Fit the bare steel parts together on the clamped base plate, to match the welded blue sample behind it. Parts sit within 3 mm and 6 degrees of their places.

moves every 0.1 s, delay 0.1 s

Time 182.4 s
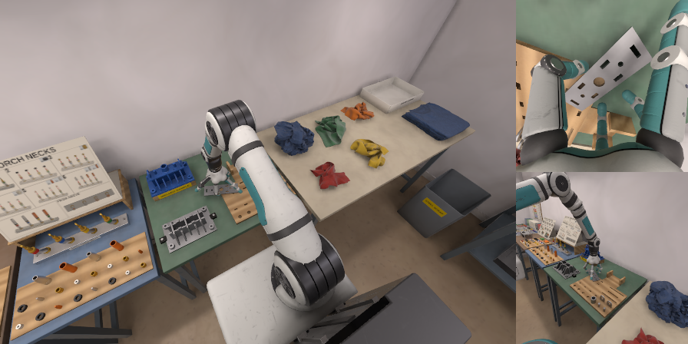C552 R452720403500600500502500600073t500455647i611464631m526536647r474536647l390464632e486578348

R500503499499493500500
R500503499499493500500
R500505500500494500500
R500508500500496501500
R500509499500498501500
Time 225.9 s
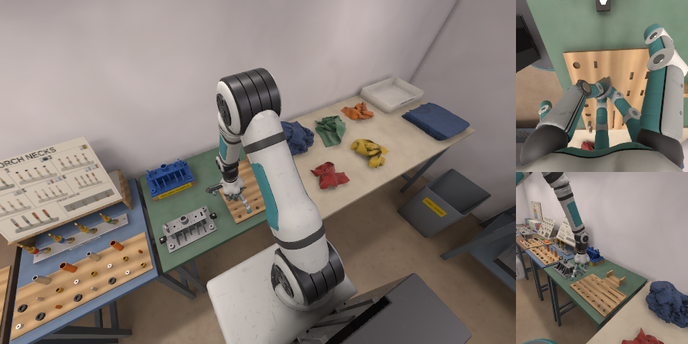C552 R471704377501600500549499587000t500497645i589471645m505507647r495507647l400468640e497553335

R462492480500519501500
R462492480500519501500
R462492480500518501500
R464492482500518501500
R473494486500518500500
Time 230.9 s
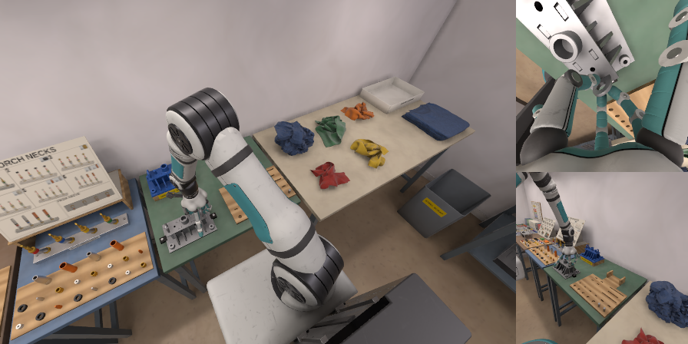C552 R437704360502600501586498551020t500482647i612463629m511514646r489514647l391465633e478556323

R510466503500498500500t500499500m501502500r499501500l498499498
R522477506500495500500
R528490509500490500500
R528498509500486500500r500501500l496499496
R529503510500483500500
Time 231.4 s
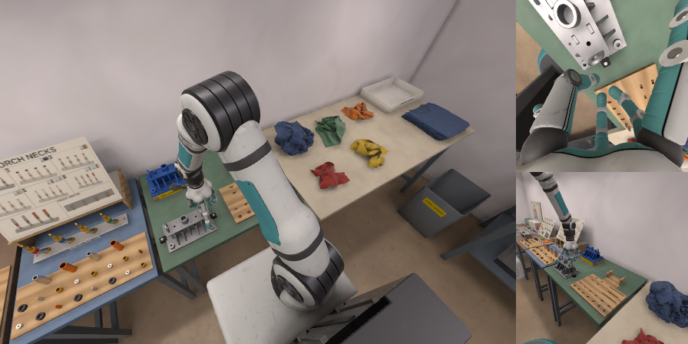C552 R446692363502600501580498560023t500481647i613463629m512516646r488515647l392465634e487547320

R533506511499482500500
R538507512499482500500l498499498
R540508513500482500500
R540508513501482500500
R539508513500482500500
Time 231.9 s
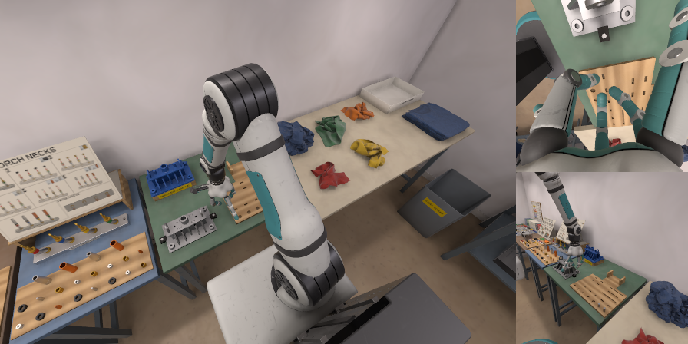C552 R464696370501600501556499583023t500481647i613463629m512516646r489516647l392465634e494547325

R539508513500482500500
R539508513500482499500
R539508513500482499500
R539508513500482500500
R540508513500482500500
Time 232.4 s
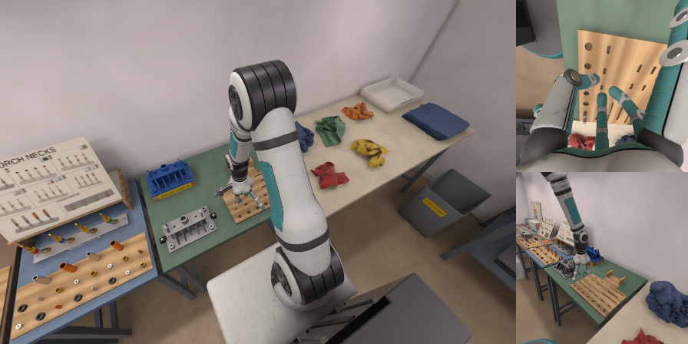C552 R485701377501600501525499597023t500481647i613463629m512516646r489516647l392465634e503548332

R540508513500482500500
R539509513500482500500
R538508513500482500500
R539508513500482500500
R539508513500482499500
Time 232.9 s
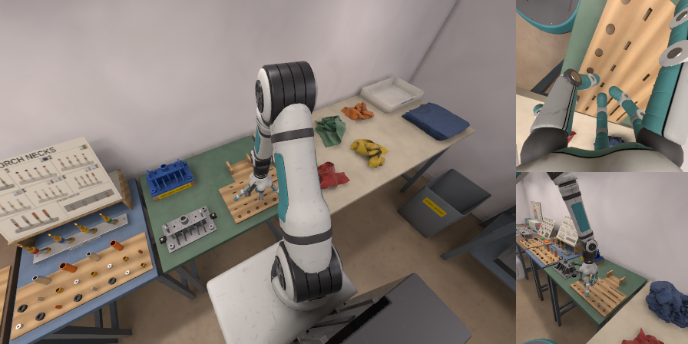C552 R506706384500600500492500600023t500481647i613463629m512516646r489516647l392465634e514551340

R538508513501482499500
R536508512500482500500
R531506510500482500500
R522505507500482500500
R518506506501487499500
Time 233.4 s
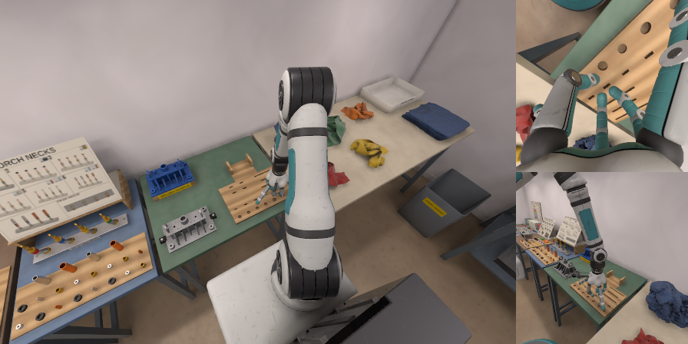C552 R524710391499600500459500591023t500481647i613463629m512516646r489516647l392465634e525556346

R520509506500494499500
R519511505500498500500
R511510503
R504507500
hold
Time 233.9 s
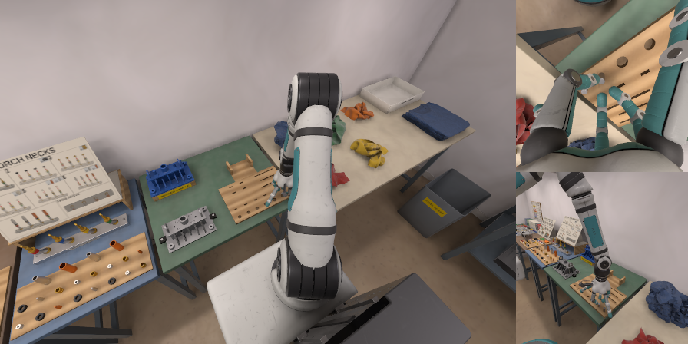C552 R531716393499600500450500587023t500481647i613463629m512516646r489516647l392465634e530561350

hold
hold
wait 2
R499499499
hold
hold
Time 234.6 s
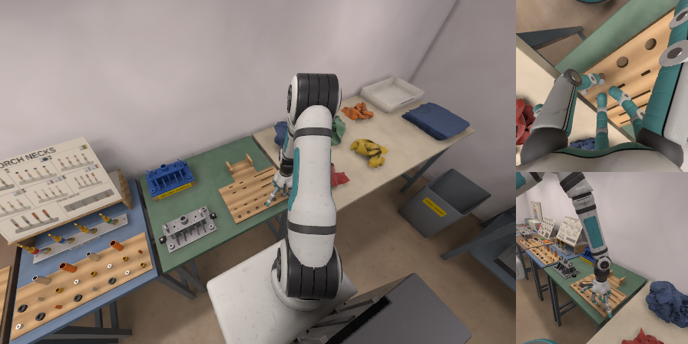C552 R531716393500600500451500587023t500481647i613463629m512516646r489516647l392465634e530561350

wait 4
R501503498
R502507498
R502512498
R501514499
R500512499
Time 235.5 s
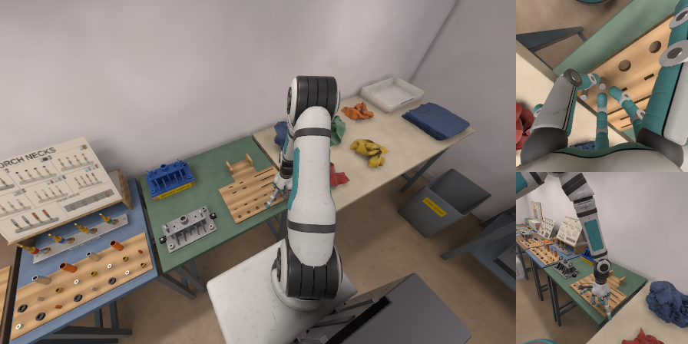C552 R532720393500600500451500587023t500481647i613463629m512516646r489516647l392465634e530563352

R500508499500500499500
R500504499
R500501499
hold
Rt500502500m499499500r501498500l495498495
Rt500505500m497496500r503496500
Rt500505500r503496500
